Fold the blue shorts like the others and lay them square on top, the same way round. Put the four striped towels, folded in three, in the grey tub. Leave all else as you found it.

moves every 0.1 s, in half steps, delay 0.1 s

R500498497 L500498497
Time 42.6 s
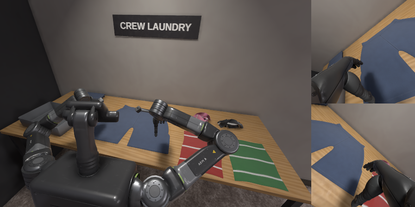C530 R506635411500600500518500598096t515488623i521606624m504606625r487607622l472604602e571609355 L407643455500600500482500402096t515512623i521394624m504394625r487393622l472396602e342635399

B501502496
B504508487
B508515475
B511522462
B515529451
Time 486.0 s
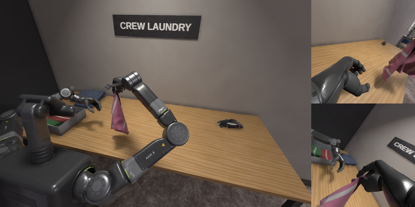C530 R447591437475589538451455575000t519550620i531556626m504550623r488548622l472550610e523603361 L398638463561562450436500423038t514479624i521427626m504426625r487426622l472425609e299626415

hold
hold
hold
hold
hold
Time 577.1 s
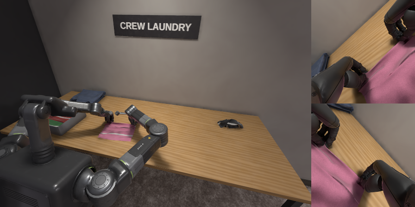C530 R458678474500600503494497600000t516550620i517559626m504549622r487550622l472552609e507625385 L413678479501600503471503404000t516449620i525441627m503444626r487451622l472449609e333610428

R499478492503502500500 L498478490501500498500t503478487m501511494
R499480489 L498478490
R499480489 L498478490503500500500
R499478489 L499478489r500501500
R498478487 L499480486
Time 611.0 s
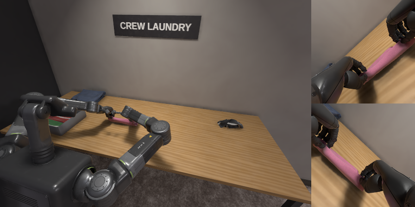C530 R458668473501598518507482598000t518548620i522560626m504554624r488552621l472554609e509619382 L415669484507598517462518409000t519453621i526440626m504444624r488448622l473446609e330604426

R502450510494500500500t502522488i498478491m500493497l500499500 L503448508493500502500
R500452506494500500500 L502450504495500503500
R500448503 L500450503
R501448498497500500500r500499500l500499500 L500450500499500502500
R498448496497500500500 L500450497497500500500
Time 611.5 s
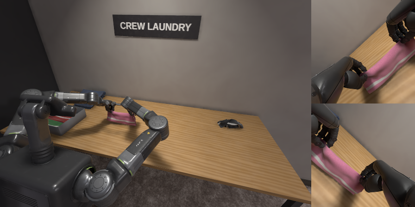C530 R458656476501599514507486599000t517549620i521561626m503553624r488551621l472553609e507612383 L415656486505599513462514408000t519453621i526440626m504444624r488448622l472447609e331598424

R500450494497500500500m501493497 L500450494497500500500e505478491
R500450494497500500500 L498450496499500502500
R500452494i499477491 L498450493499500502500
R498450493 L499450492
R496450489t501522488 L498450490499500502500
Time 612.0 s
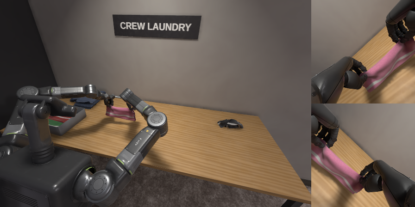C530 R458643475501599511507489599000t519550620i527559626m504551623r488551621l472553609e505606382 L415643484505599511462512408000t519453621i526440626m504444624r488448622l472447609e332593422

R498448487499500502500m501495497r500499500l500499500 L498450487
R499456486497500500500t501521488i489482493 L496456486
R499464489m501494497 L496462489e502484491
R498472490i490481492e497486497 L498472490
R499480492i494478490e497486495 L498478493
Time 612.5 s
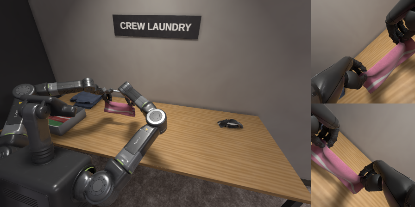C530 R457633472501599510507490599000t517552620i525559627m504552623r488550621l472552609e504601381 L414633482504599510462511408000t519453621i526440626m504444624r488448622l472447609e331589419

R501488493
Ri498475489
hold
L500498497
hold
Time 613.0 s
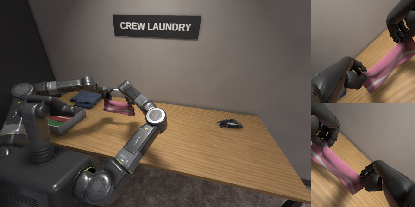C530 R457631471501599510507490599000t517552620i523561627m504551624r488550621l472552609e504599380 L414631482504599510462511408000t519453621i526440626m504444624r488448622l472447609e331587418

hold
hold
hold
hold
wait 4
B500502500
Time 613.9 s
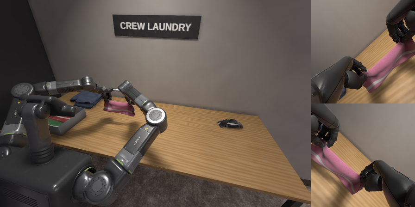C530 R457631471501599510507490599000t518552620i523561627m504552624r488550621l472552609e504599380 L414631481504599510462511408000t519453621i526440626m504444624r488448622l472447609e331587418

B499507500
B498514499
L494498498498500499500 B498522499
B497530499
L493498502 B496537498
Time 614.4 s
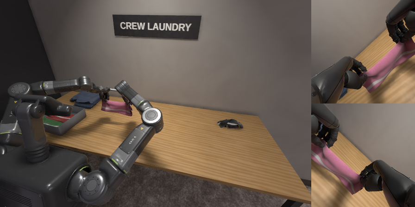C530 R451631472500599510508490599000t518552620i523561627m504552624r488550621l472552609e498599381 L408631482504599510462511408000t519453621i526440626m504444624r488448622l472447609e326587419

B496544498
R497496497 B495549498
B495554498
B494558497
B494562497
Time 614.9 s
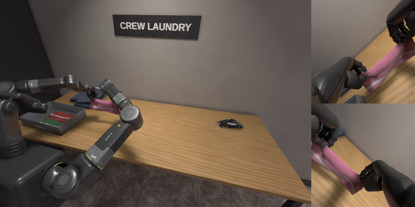C530 R426631477501599510508490599000t518552620i523561627m504552624r488550621l472552609e474599385 L383631487504599510461511408000t519453621i526440626m504444624r488448622l472447609e302587424

B494565497
B493567497
B493568497
B493568497
B493568497
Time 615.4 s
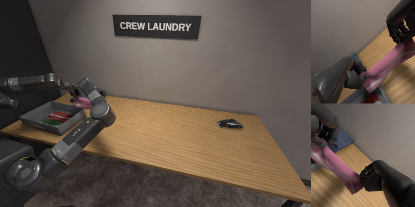C530 R392631483501599510509490599000t518552620i523561627m504552624r488550621l472552609e440599390 L348631494504599510460511409000t519453621i526440626m504444624r488448622l472447609e268587432

B493566497
B494563497
B494560497
B495556497
B495551498
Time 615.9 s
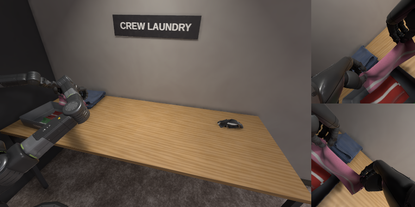C530 R359631489501599510511490599000t518552620i523561627m504552624r488550621l472552609e405599396 L316631501505599509459511409000t519453621i526440626m504444624r488448622l472447609e234587440

B495546498
B496539498
B497532499
B497525499
B498518499
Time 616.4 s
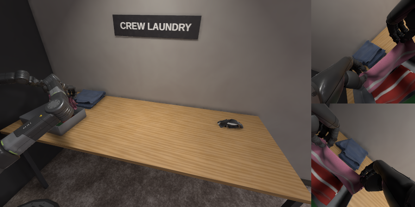C530 R338631493501599510511490599000t518552620i523561627m504552624r488550621l472552609e383599400 L295631505505599509459511410000t519453621i526440626m504444624r488448622l472447609e212587445

B499510499
hold
hold
hold
hold
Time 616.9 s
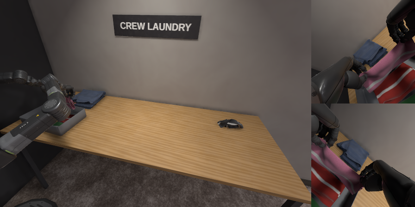C530 R335631494501599510512490599000t518552620i523561627m504552624r488550621l472552609e378599401 L293631506505599509458510410000t519453621i526440626m504444624r488448622l472447609e207587446

hold
hold
hold
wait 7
R497500503 L497500503
R495504509 L496504510
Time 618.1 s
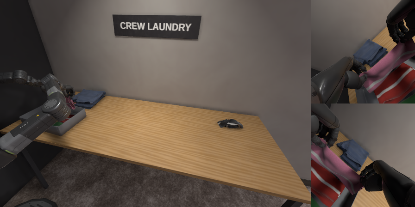C530 R335631494501599510511490599000t518552620i523561627m504552624r488550621l472552609e378599401 L292631506505599509458511410000t519453621i526440626m504444624r488448622l472447609e207587446

R493510518 L493508518
R492512522500502500500 L490512523500502500500
R489518525 L488516529
R488520526 L489522530
R489526525 L489526528
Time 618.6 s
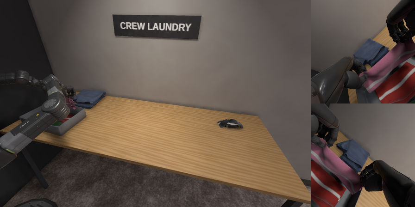C530 R333634499501599510512490599000t518552620i523561627m504552624r488550621l472552609e374601404 L291634511505599509458510410000t519453621i526440626m504444624r488448622l472447609e207590448

R492528522 L493526523
R497528516503502500500 L496526517
R499528510 L498528509502502501500
R499532504 L499532504e505512507
R500536503500500500500 L500536503e503512505
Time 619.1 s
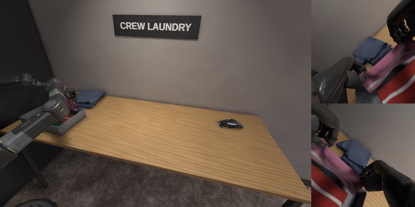C530 R332642505501599511513489599000t518552620i523561627m504552624r488550621l472552609e371605408 L289642517504599509457510410000t519453621i526440626m504444624r488448622l472447609e207595450

R502538501 L502538501e505514507
R501540498 L501540498
R501536496 L501536496
R498534490 L498534490
R495532482 L495532482
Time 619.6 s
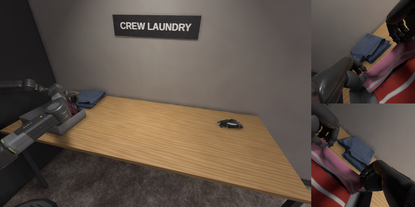C530 R332652505501599510513489599000t518552620i523561627m504552624r488550621l472552609e372610409 L289652518504599510457510410000t519453621i526440626m504444624r488448622l472447609e207598452

R492530472 L492530472
R494526468 L492526469
R494526468 L492524469
R492524469 L491524468
R491522468500500500500 L489522467e487500497
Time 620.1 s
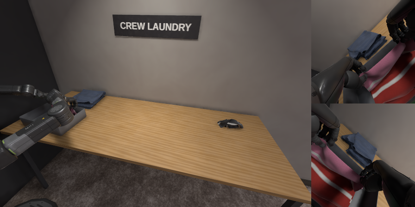C530 R330660499501599511513489599000t518552620i523561627m504552624r488550621l472552609e376612407 L287660512504599510457511410000t519453621i526440626m504444624r488448622l472447609e203601452

R491520465 L491520465501500498500
R491520465503500500500 L492518467
R491524465 L491526465501500498500
R492524469 L491526468
R492526469500500500500 L492526469503500500500
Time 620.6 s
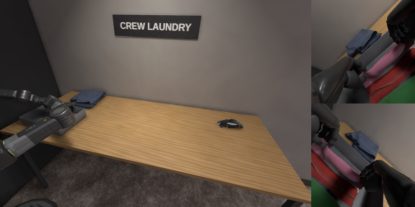C530 R327666491502599512513488598000t518552620i523561627m504552624r488550621l472552609e380614404 L285666504505599511457512411000t519453621i526440626m504444624r488448622l472447609e198602451

R491526471 L492524472
R494524473503500500500 L494522473
R497518479 L494518479
R498514485 L495514485e499502502
R496510489 L496510489501500498500
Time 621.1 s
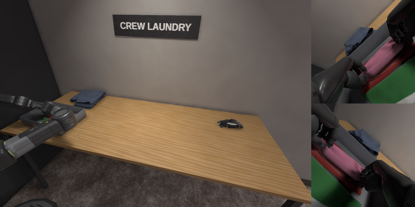C530 R326673485502599514513486598000t518552620i523561627m504552624r488550621l472552609e382617403 L283673497506599512457513411000t519453621i526440626m504444624r488448622l472447609e195605451

L498504493
R498500496
R500498497
hold
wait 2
R500498497
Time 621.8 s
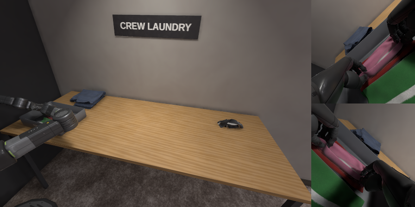C530 R325675483502599514513486598000t518552620i523561627m504552624r488550621l472552609e383618403 L282675496506599513457514411000t519453621i526440626m504444624r488448622l472447609e195605451

R498498496i497475490 L501496496499500502500i494522491
R498498493t500513493i497480492m501496498r500502500l500502500 L500496494t499485493i494518494m500506498r500499500l500499500
R499498492497500500500t499497501i498489496m501502500r500505500l500505500 L498496493499500502500t497500500i496509497m500500499r500495500l500494500
R499496492t498484504i499497498m500507502r500508500l500507500 L498498490496500502500t497511503i497502499m500497501r500493500l499492500
R499496492494500500500i499495498m500506502l500506500 L498498490t497512504l500494500
R498498490t496478504i499499498m500511502r500508500l500507500 L498498490496500502500t498515503i499498499m500494501r500494500l500494500
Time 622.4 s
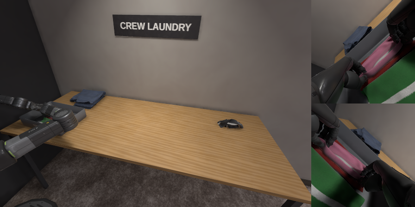C530 R325675482501599512513487598000t518551620i522562627m504552623r488553621l472555609e383618403 L282675495505599511457513411000t517454621i522440627m504444625r488445622l472443609e195604451

R498498490496500502500t497488502i500500499r500504500l500504500 L496498489496500502500t499508501i500498499m500497500r500497500l501498500
R496498489496500502500t499493500i500505499m501509500r500506500l500507500 L498498490496500502500t500506500i500495500m500495500r500495500l500495500
R496496489494500500500t500499500i500504500m500503500r500503500l500504500 L499498489496500502500t500500499i500498500m500499500r500498500l500498500
R498496487494500500500t501498500i500506501m500503500r500505500l500506500 L498496487495500503500t500503499i500495500m500495500r500495500l500495500
R498496487494500500500r500504500 L498496487495500503500t500501500i500498500m500498500r500498500l500498500
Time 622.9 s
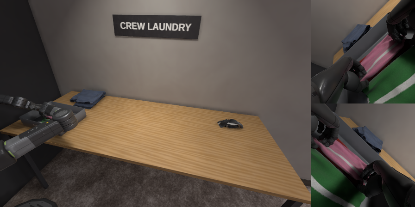C530 R324675480501600508513492599020t514529624i521562624m504565625r488563621l472565609e383617403 L281675493504600507457508410018t515470625i521438625m504437625r488437622l472435609e195604450

R498498487t500496500i500505500m500503500r500505500l500505500 L498496487t500506500i500494500m500495500r500494500l500495500
R496496489497500500500t500498500i500502500m500501500r500502500l500502500 L498494487497500503500t500503500i500497500m500498500r500497500l500497500
R498488490497500500500t500496500i500504500m500504500r500504500l500504500 L496488489t500505500i500495500m500495500r500495500l500495500
R498478490t500498500i500502500m500502500r500502500l500502500 L498480490t500502500i500498500m500498500r500498500l500498500
R498460490501500498500t500496500i500503500m500503500r500503500l500503500e501474493 L498460490501500498500t501504500i500497500m500496500r500497500l500497500
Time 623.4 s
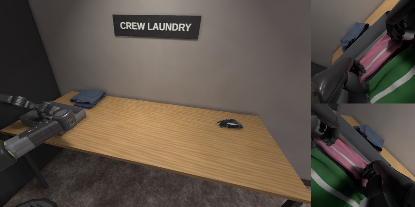C530 R323674477500600504513496599027t515526624i521568625m504568625r488569621l472571609e383616402 L280674490501600504457504410027t514474624i521432625m504432625r488431622l472430609e195602450

R499442492503500500500t500498500e499468492 L499442492i500498500r500498500l500497500
R500434494503500500500t500498500i500502500m500502500r500502500l500502500e501468490 L500434494504500498500
R501438496504500498500t500498500e499472492 L500438497504500498500i500499500r500499500
R500440500506500500500i500501500m500501500e499474492 L500442500504500498500t500501500
R500442500i500501500m500501500r500501500l500501500 L502440501504500498500i500499500m500499500r500499500
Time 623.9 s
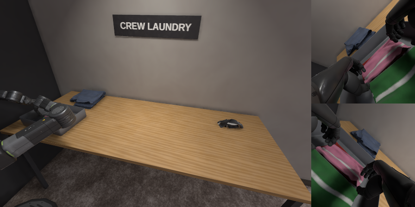C530 R323661476501600506513494599034t515522624i521571625m504572625r488572621l472574609e383608400 L280661488503600506457507410035t515478624i521429625m504428625r488428622l472426610e192597446

R502442501503500500500 L502440501504500498500e498476487
R503440503506500500500i500501500m500501500 L502440501504500498500t500501500i500499500r500499500l500499500e499474486
R502442504506500500500 L502442504504500498500
R503444505506500500500t500499500r500501500l501501500 L503444505504500498500
R502450507504500498500 L502448507504500498500
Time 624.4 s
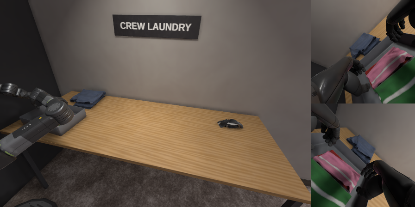C530 R323646477501599510513489599037t515521624i521573625m504573626r488573621l472575609e382602398 L280646490504599510457510410037t515479624i521427625m504427625r488427622l472425610e191591443

R503456505504500498500l500501500 L503456505504500498500
R502466504 L502468504
R503476503503500500500 L503478503501500498500
R500488500 L502486501
hold
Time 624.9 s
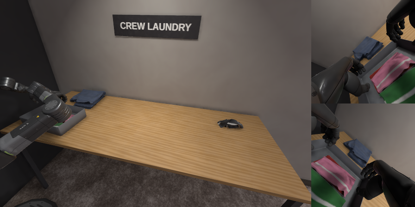C530 R324636479502599513513486598038t514521624i521573625m504573626r487574621l472576609e381598397 L281636492506599512457513411037t515479624i521427625m504427625r488427622l472425610e191589442

hold
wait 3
B500499500
B501496500
B502491500
R504498498 B503487500
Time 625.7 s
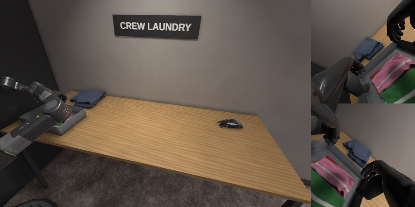C530 R324636479502599514513486598038t514521624i521573625m504573626r487574621l472576609e382598397 L281636492506599512457514411037t515479624i521427625m504427625r488427622l472425610e192589442

L505498497502500501500 B503483500
B504480500
B505476500
B506473500
B506469500
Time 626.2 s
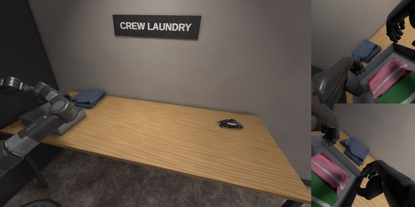C530 R334636478502599514513486598038t514521624i521573625m504573626r488574621l472576609e392598396 L292636491506599513457514411037t515479624i521427625m504427625r488427622l472425610e202589440

B507466500
B508463500
B509460500
B509456500
B510453500
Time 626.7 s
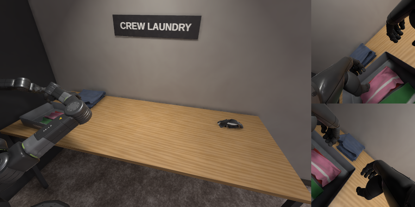C530 R354636476502599514513486598038t514521624i521573625m504573626r488574621l472576609e411598394 L311636489506599513457514411037t515479624i521427625m504427625r488427622l472425610e221589438

B510450500
B511448500
B511446500
B512443500
B512441500
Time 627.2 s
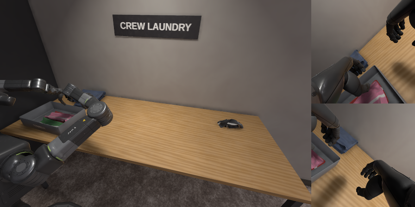C530 R382636473502599514513486598038t514521624i521573625m504573626r488574621l472576609e439598391 L339636485506599513457514411037t515479624i521427625m504427625r488427622l472425610e250589435

B513438501
B513436501
B514434500
B514433500
B514432500
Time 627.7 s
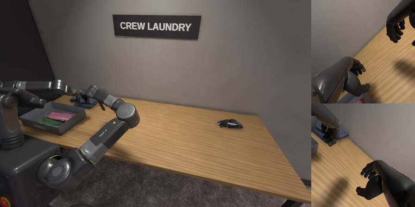C530 R417636469502599514513486598038t514521624i521573625m504573626r488574621l472576609e474598387 L374636481506599513457514411037t515479624i521427625m504427625r488427622l472425610e285589431

B515429500
B515430500
B515428500
B515428500
B515426500
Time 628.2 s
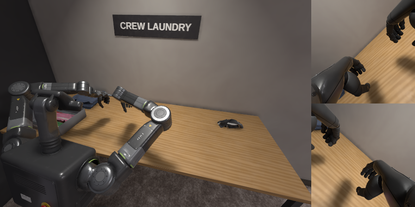C530 R456636465502599514513486598038t514521624i521573625m504573626r488574621l472576609e513598383 L413636477506599513457514411037t515479624i521427625m504427625r488427622l472425610e323589427

B515425500
B515426500
B516425500
B516426500
B515427500
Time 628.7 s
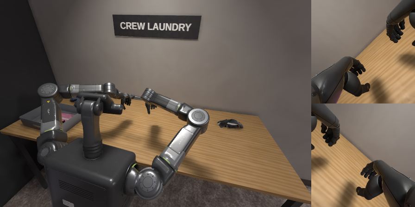C530 R497636460502599514513486598038t514521624i521573625m504573626r488574621l472576609e555598378 L455636472506599513457514411037t515479624i521427625m504427625r488427622l472425610e365589422

B515427501
B515428501
B515429500
B514431500
B514431500
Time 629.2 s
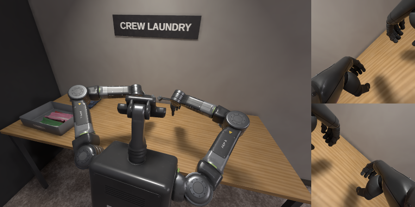C530 R538636456502599514513486598038t514521624i521573625m504573626r488574621l472576609e595598374 L495636468506599513457514411037t515479624i521427625m504427625r488427622l472425610e405589418

B514432500
B514435500
B514437500
B513438500
B512440500
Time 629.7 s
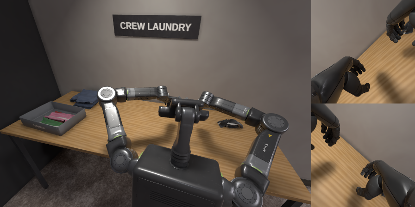C530 R575636452502599514513486598038t514521624i521573625m504573626r488574621l472576609e632598370 L532636464506599513457514411037t515479624i521427625m504427625r488427622l472425610e442589414

B512443500
B511446500
B511448500
B510451500
B509454500
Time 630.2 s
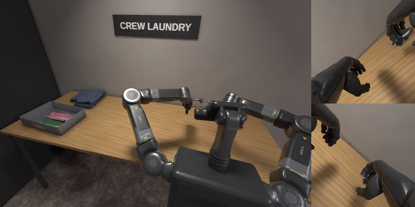C530 R607636448502599514513486598038t514521624i521573625m504573626r488574621l472576609e664598366 L564636461506599513458514411037t515479624i521427625m504427625r488427622l472425610e474589410

B509457501
B509460500
B508463500
B507466500
B506469500
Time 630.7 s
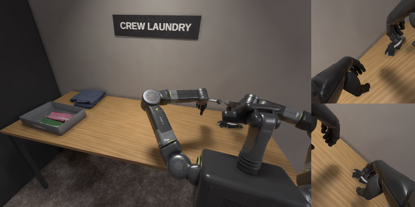C530 R630636446502599514513486598038t514521624i521573625m504573626r488574621l472576609e687598364 L588636458506599513458514411037t515479624i521427625m504427625r488427622l472425610e498589408

B505473500
B505476500
B505480500
B504484500
B502487500
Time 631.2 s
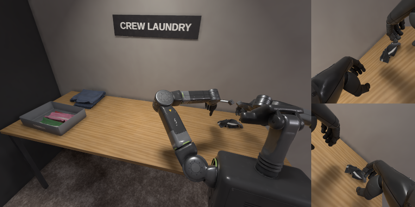C530 R645636444502599514513486598038t514521624i521573625m504573626r488574621l472576609e702598362 L602636456505599513458514411037t515479624i521427625m504427625r488427622l472425610e512589406

B501491500
B501495500
hold
hold
hold
